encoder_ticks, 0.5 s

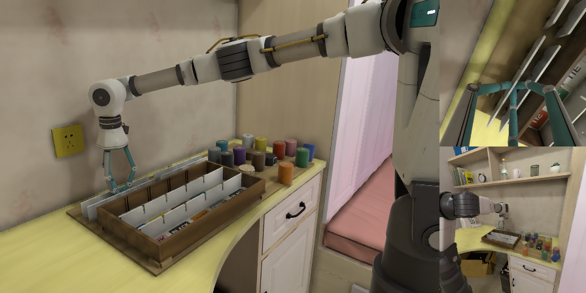R joints 77 21 -91 30 -92 76 33, 724 -221 46, 0 0 -100, -92 40 0, 0, tips 0 -8 199, 4 4 198, -5 4 198. Torso joints 390. Base. Camera 199 515 494, 26 -91 -34, -96 -28 0
2924,2286,1018,2393,1001,2908,2427,0,0,-8,199,4,4,198,-5,4,198,390,0,0,2048

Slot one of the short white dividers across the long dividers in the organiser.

2980,2325,1019,2474,1002,2964,2468,8,0,6,193,-10,-9,190,9,-7,191,390,0,0,2048
